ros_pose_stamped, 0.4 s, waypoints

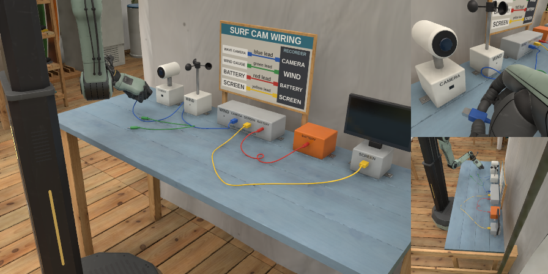R 375 433 858, 37 39 -84, 74 -67 2, 4, tips 22 38 128, 24 69 131, 8 54 76, -14 52 68. Base. Camera -219 -1259 1491, 43 80 -42, 88 -48 0
pose: {position: {x: 0.3753, y: 0.4330, z: 0.8576}, orientation: {x: -0.875, y: -0.394, z: -0.261, w: 0.106}}
gripper: {position: 0.0044}
thumb: {thumb_x: 0.0223, thumb_y: 0.0377, thumb_z: 0.1282}
index: {index_x: 0.0244, index_y: 0.0687, index_z: 0.1305}
middle: {middle_x: 0.0078, middle_y: 0.0537, middle_z: 0.0759}
ring: {ring_x: -0.0141, ring_y: 0.0518, ring_z: 0.0677}
base: {forward: 0.0000, left: 0.0000, turn_left: 0.000}

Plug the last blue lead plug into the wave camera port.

pose: {position: {x: 0.4089, y: 0.4290, z: 0.8421}, orientation: {x: -0.938, y: -0.227, z: -0.257, w: 0.046}}
gripper: {position: 0.0000}
thumb: {thumb_x: 0.0236, thumb_y: 0.0470, thumb_z: 0.1244}
index: {index_x: 0.0264, index_y: 0.0589, index_z: 0.1251}
middle: {middle_x: 0.0078, middle_y: 0.0534, middle_z: 0.0762}
ring: {ring_x: -0.0142, ring_y: 0.0513, ring_z: 0.0676}
